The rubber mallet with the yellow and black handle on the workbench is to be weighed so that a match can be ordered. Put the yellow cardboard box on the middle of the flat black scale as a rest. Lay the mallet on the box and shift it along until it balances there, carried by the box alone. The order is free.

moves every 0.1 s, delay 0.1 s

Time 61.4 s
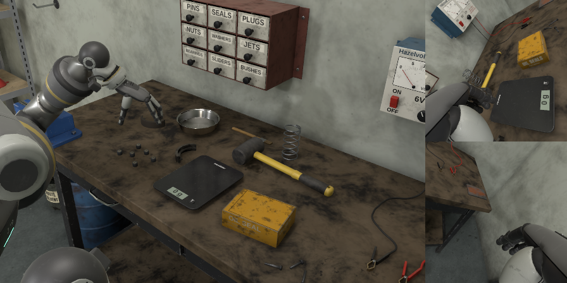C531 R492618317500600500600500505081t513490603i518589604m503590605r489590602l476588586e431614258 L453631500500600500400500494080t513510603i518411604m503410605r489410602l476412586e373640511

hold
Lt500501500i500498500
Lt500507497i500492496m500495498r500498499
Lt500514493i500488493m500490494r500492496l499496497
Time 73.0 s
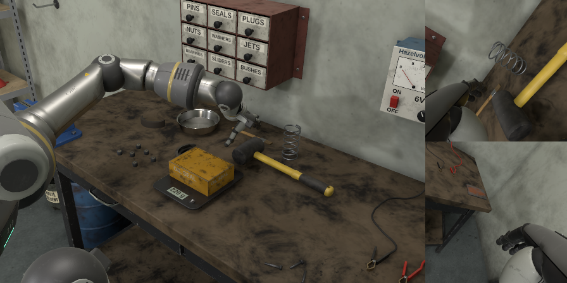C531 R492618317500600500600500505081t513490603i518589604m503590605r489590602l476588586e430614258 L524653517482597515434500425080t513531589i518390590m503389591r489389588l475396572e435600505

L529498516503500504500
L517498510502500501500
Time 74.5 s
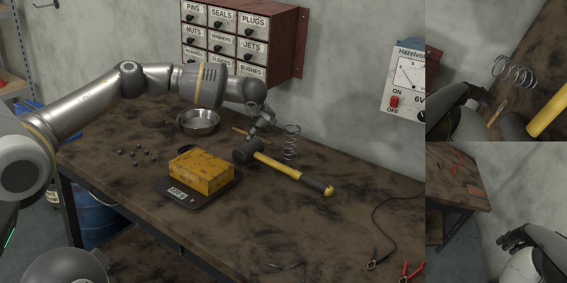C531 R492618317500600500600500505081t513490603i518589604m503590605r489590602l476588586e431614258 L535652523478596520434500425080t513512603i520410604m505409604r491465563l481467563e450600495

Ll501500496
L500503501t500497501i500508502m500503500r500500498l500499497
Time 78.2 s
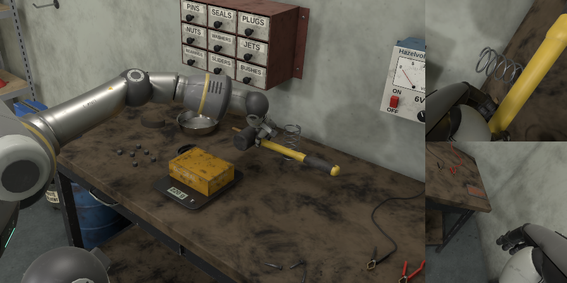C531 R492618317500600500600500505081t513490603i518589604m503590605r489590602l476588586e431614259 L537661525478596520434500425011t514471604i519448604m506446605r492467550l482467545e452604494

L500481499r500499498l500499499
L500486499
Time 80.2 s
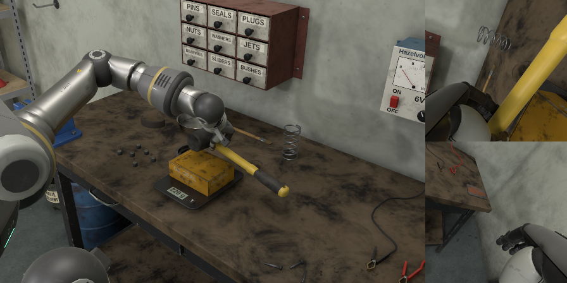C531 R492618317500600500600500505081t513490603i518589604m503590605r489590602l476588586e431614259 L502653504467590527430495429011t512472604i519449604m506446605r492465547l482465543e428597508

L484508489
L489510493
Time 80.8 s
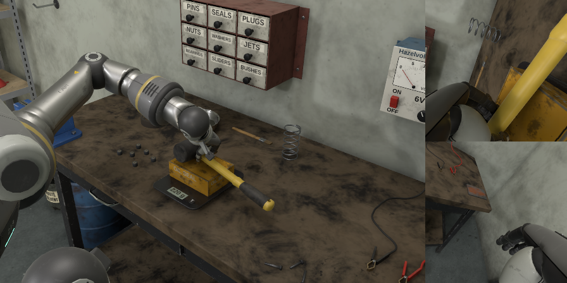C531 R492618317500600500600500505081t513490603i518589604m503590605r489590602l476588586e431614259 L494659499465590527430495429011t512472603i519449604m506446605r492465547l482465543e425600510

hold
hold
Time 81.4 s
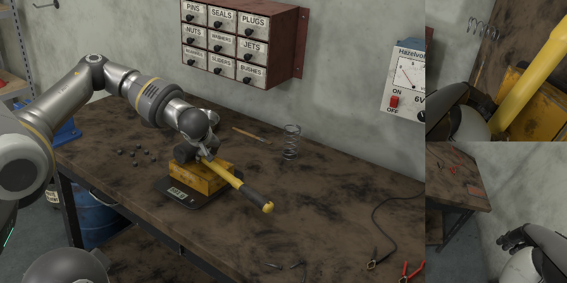C531 R492618317500600500600500505081t513490603i518589604m503590605r489590602l476588586e430614258 L494660499465590527430495429011t512472604i519449604m505447605r492465547l482465543e425601510

Lr500501500
L501498499t500499499i500499500m500499500
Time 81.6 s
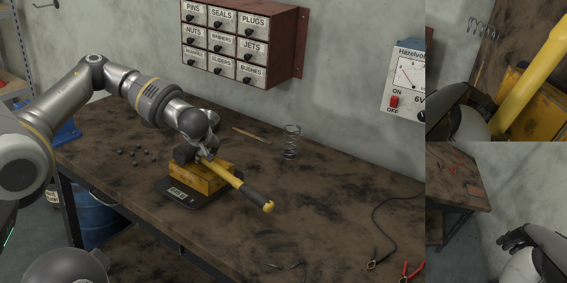C531 R492618317500600500600500505081t513490603i518589604m503590605r489590602l476588586e430614258 L493660499465590527430494429015t512474604i519448605m506446605r492464547l482465543e425601510

Lt500499499i500499500m500499500
L501497499t500502500i500496500m500496500
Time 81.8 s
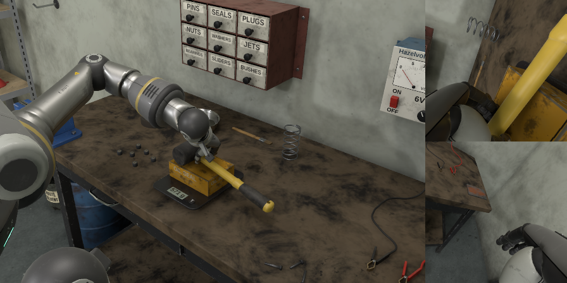C531 R492618317500600500600500505081t513490603i518589604m503590605r489590602l476588586e430614258 L494660498465590527430494429016t513475604i519447605m506445605r492465547l482465543e425601510

L501496499t500509500i500490500m500491500r500501503l500501501
L503491497t500514500i500485500m500490500l501502505
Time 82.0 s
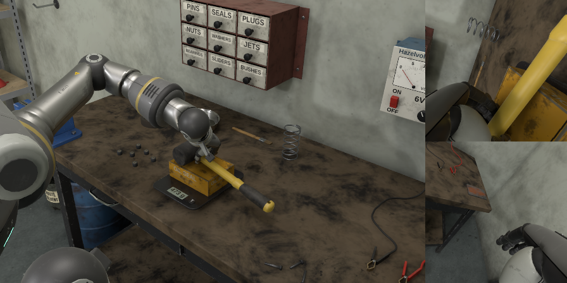C531 R492618317500600500600500505081t513490603i518589604m503590605r489590602l476588586e430614258 L494659498465590527430494429018t513476604i519446605m506443605r492465547l482465543e425601510

L504486495t500514500i500487500m500489500r500501506l500501503
L504477491t500512500i501489500m500490500
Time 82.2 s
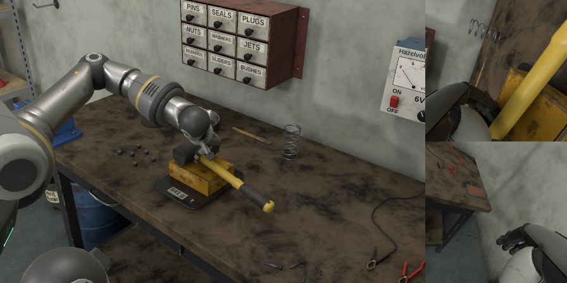C531 R492618317500600500600500505081t513490603i518589604m503590605r489590602l476588586e430614258 L494658498465590527430495429033t513483604i519437605m506437605r492466549l482466544e426600510

L501468486t500510500i501491500m500489500l500500501
L490464480t500510500i500490500m500489500r500500502
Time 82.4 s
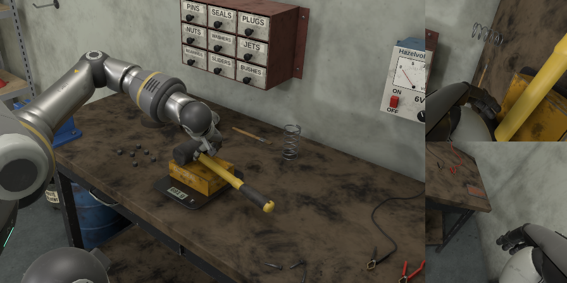C531 R492618317500600500600500505081t513490603i518589604m503590605r489590602l476588586e430614258 L495653496465590527430495429049t512491604i520430605m506430605r492467553l482466546e427598509

L478465477t500511500i500490500m500489500
Re500500500 L472470478t500511500i500492501m500489500l500500501e486480498
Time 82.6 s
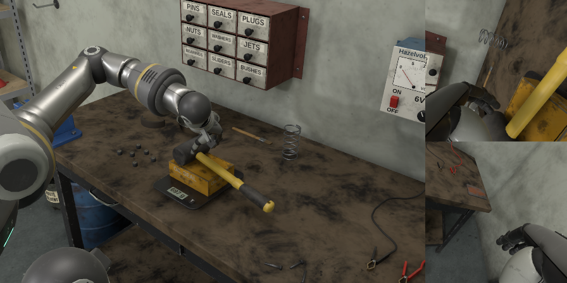C531 R492618317500600500600500505081t513490603i518589604m503590605r489590602l476588586e430614259 L493645492465590527430495429061t512497604i520423605m506423605r492467554l482467547e426594508

L471475479t500510499i500491499m500491500r499500501l500500501e485473495
L476480483l501501503e486477496
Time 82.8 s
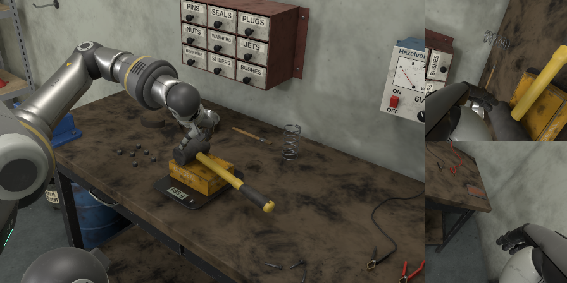C531 R492618317500600500600500505081t513490603i518589604m503590605r489590602l476588586e430614258 L487638487466590527430495429076t512505604i520416605m506416605r492467554l482467547e423591508

L483485488l500500501e490483496
L491492494l500500501e494490498
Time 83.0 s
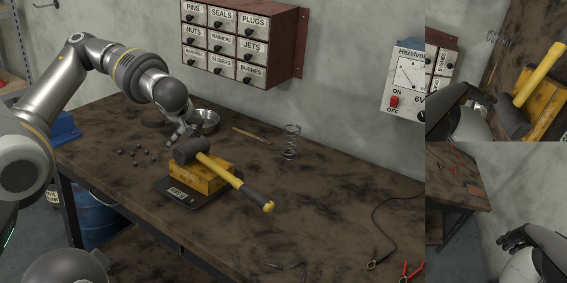C531 R492618317500600500600500505081t513490603i518589604m503590605r489590602l476588586e431614258 L482634483466590528430495429080t512510603i520413605m506411605r491467555l482467548e420585507

L497498498l500500501
hold
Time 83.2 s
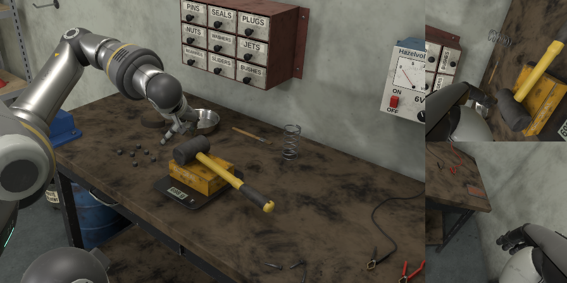C531 R492618317500600500600500505081t513490603i518589604m503590605r489590602l476588586e431614258 L479631481466590527430495429080t512510603i520414605m506411605r491467555l482467549e419583506

hold
hold
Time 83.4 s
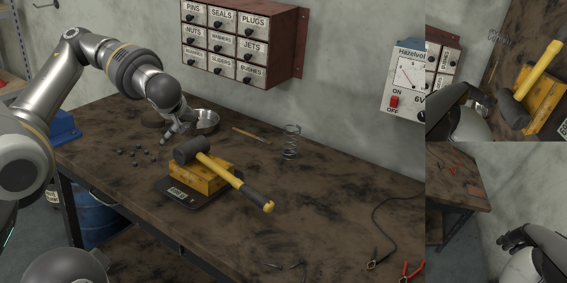C531 R492618317500600500600500505081t513490603i518589604m503590605r489590602l476588586e430614258 L479632481465590527430495429080t512511603i520414605m506410605r491467555l482467550e419583506

hold
hold
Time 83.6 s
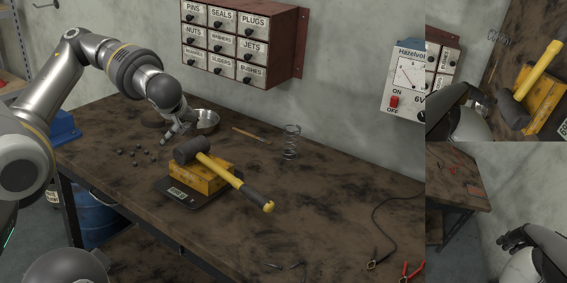C531 R492618317500600500600500505081t513490603i518589604m503590605r489590602l476588586e430614258 L479632481465590527430495429080t512511603i520414605m506410605r491467555l482467550e419583506

hold
hold
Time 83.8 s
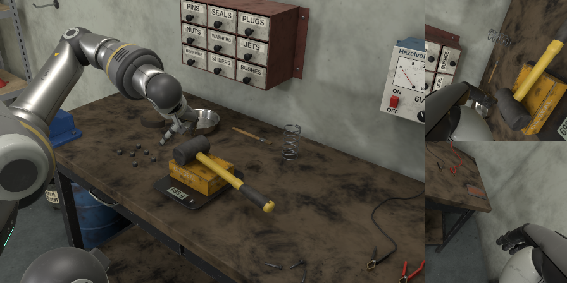C531 R492618317500600500600500505081t513490603i518589604m503590605r489590602l476588586e430614258 L479632481465590527430495429080t512511603i520414605m506410605r491467555l482467550e419583506

hold
hold
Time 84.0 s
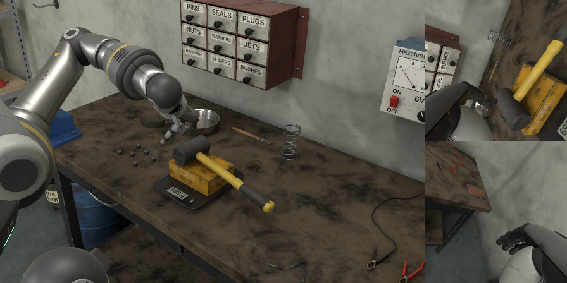C531 R492618317500600500600500505081t513490603i518589604m503590605r489590602l476588586e430614258 L479632481465590527430494429080t512511603i520414605m506410605r491467555l482467550e419583506

hold
hold
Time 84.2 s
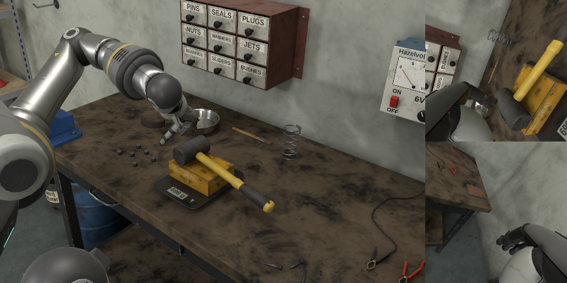C531 R492618317500600500600500505081t513490603i518589604m503590605r489590602l476588586e430614258 L479632481465590527430495429080t512511603i520414605m506410605r491467555l482467550e419583506

done
